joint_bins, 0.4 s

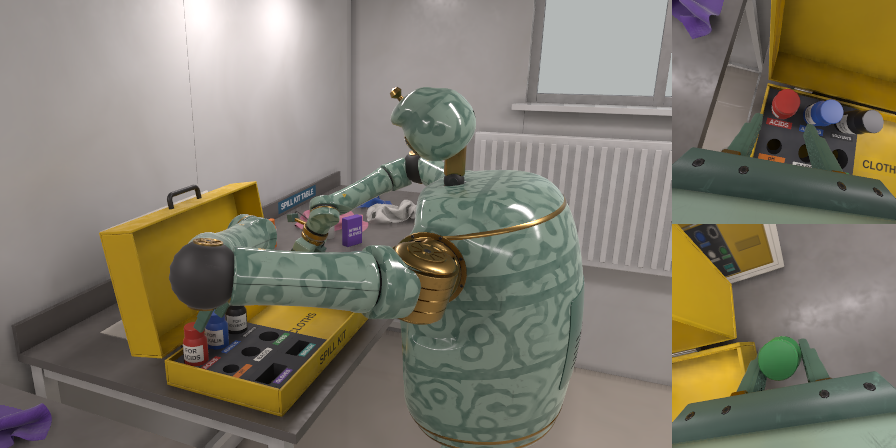R joints 111 53 -119 103 -128 63 -137, 577 -291 61, 43 0 -90, -1 -100 -1, 41. L joints 114 46 -105 124 92 -89 109, 514 180 153, 50 0 -87, 1 -100 0, 58. Torso joints 286. Base. Camera -144 1027 667, 40 -87 -30, -91 -41 -1

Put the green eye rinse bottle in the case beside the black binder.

142 135 129 140 132 141 122 58 135 150 128 147 134 124 124 147 128 128 128 128
